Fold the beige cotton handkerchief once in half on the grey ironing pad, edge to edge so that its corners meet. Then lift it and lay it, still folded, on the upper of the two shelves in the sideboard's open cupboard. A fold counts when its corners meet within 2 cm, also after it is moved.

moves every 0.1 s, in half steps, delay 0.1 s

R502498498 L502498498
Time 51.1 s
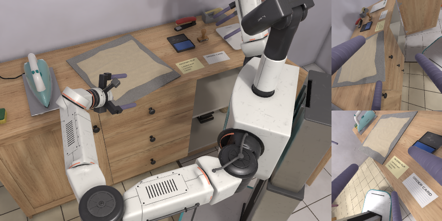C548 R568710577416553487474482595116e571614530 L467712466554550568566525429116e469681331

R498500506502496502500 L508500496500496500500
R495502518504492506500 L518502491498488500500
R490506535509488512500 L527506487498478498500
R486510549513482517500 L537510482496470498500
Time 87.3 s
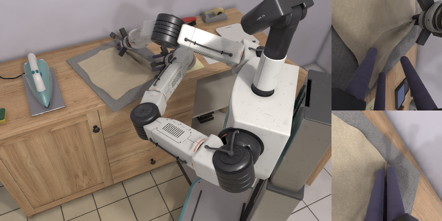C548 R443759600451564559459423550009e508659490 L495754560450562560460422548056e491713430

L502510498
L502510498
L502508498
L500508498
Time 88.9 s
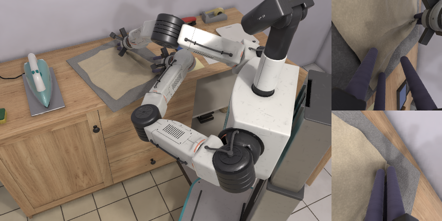C548 R444759600451564559459423550009e508660490 L495757560450561561461421547056e492715430

L500508496498500500495
L498508494498500500491
L498508492
L496506492498500500495
L496506492
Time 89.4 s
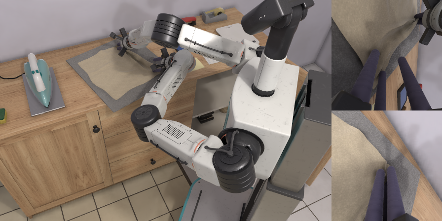C548 R444759600451564559459423550009e508659490 L495757560450561561461421547047e492715429

L498504492498500500497
L498506492
L498506494500500500496
L498506494
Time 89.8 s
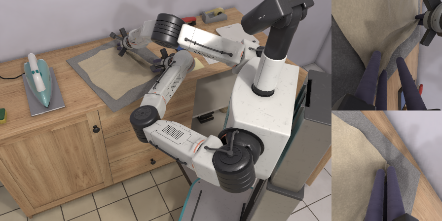C548 R444759600451564559459423550009e508659490 L495757559450562561461421548039e491715429

L496506492498500500496
L496506492
L496504494498498500496
L496506492
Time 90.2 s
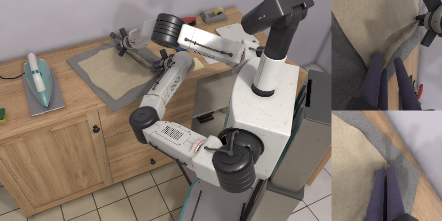C548 R444759600451564559459423550009e508659490 L494758558450562561461421548030e490715428

L496504492500500500496
L496506492
L496504494498500500496
L498506494
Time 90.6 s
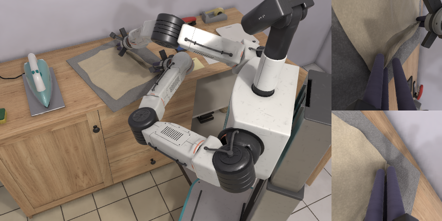C548 R444759600451564559459423550009e508659490 L494758557450562561461421548022e489716427

L498504494500500500496
L498506492
L498504492498498500493
L498506492498498500493
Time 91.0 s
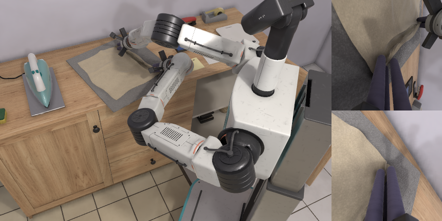C548 R444759600451564559459423550009e508659490 L493759557450562561461421548014e489716426

L498504494
hold
hold
hold
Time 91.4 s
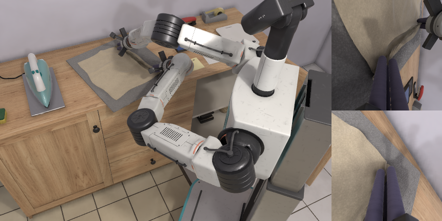C548 R444759600451564559459423550009e508659490 L493759556450562561461421548009e489716426

R502486498 L496492494
R500472498 L492478492
R498462496 L489464488
R496456492 L487456483500502502500
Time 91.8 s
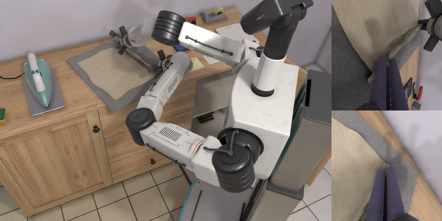C548 R443757600451564559459423550009e509657490 L492757555450562560460422548009e488715425

R493448488 L479452477500502502491
R489446486 L471450475500500500500
R492464490 L481468483
R498488494
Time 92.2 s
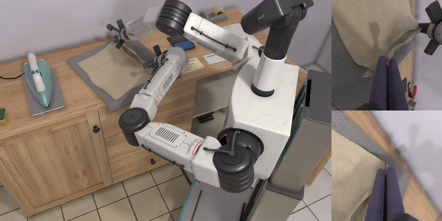C548 R441746598451564559459423549009e513647491 L487747551450562561461421548009e483710421

hold
hold
hold
hold
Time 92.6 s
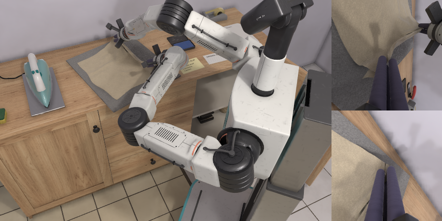C548 R441745598451564559459423550009e514646492 L486746551450562560461422548008e482709421

hold
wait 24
L502496498500500500510
R506502500 L502496498500500500504
R510506504 L502494500500500500529
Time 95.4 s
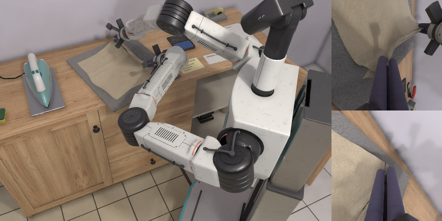C548 R441745598451564559459423550009e514646492 L486746551450562560461422548008e482709421

R514512507 L502492502
R517518511 L504492504502500500540
R519520511 L504492506502500500525
R518520509 L502492504502500500527
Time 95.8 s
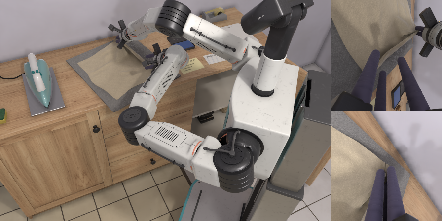C548 R444748600451564559459423550009e513649492 L487745552450562561461421548056e482709421

R516520509 L500490504
R514522507 L498492504500500500523
R514522507 L498492504
R512520505 L496494504
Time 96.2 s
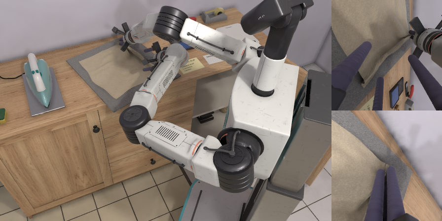C548 R447753602451564559459423550009e510654492 L487744553450562561461421548088e483708423

R508510504e499508516 L498494502
Re507492524
Re509488524
Re509488524
